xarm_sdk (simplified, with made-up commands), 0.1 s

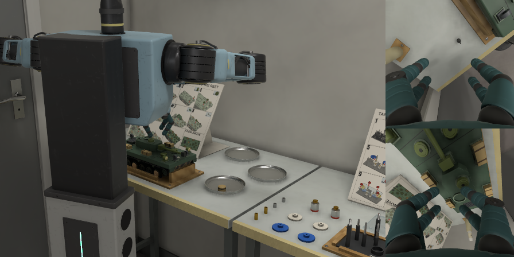R 372 32 925, 23 20 -95, -66 75 0, 34, tips 19 -25 131, 19 25 131, -19 25 131, -19 -25 131. L 422 301 910, 0 1 -100, -91 -42 0, 69, tips 19 43 131, 19 -43 131, -19 -43 131, -19 43 131. Base. Camera -1106 -678 1449, 89 34 -30, 36 -93 0
right.set_servo_cartesian([371.6, 32.0, 924.7, -179.9, 17.8, -138.6])
right.set_gripper_position(255)
right.move_thumb(18.5, -24.8, 130.9)
right.move_index(18.6, 25.0, 131.3)
right.move_middle(-18.6, 25.1, 130.7)
right.move_ring(-18.6, -24.7, 131.2)
left.set_servo_cartesian([422.4, 300.8, 910.3, -179.9, 0.7, -65.4])
left.set_gripper_position(528)
left.move_thumb(18.7, 43.0, 131.2)
left.move_index(18.6, -42.6, 130.9)
left.move_middle(-18.6, -42.8, 130.9)
left.move_ring(-18.6, 42.8, 130.7)
base.move(0.0, 0.0, 0.0)

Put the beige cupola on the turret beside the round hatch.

right.set_servo_cartesian([369.4, 26.0, 925.3, -179.9, 17.7, -135.9])
right.set_gripper_position(286)
right.move_thumb(18.5, -29.3, 130.9)
right.move_index(18.6, 29.5, 131.2)
right.move_middle(-18.6, 29.7, 130.7)
right.move_ring(-18.6, -29.3, 131.2)
left.set_servo_cartesian([422.4, 300.8, 910.1, -179.9, 0.7, -65.4])
left.set_gripper_position(533)
left.move_thumb(18.7, 43.5, 131.2)
left.move_index(18.6, -43.5, 130.8)
left.move_middle(-18.6, -43.4, 130.9)
left.move_ring(-18.6, 43.6, 130.7)
base.move(-0.1, 0.0, 0.0)
